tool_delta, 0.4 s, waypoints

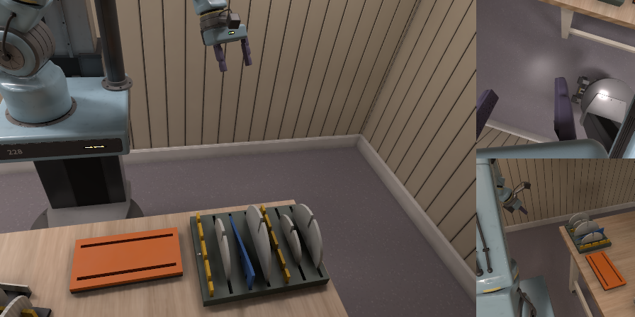R 7 373 754, 32 84 -43, -75 -6 -66, 72. Camera 641, 7 66 75, 99 -10 0

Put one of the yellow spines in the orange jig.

R571577607488497521500
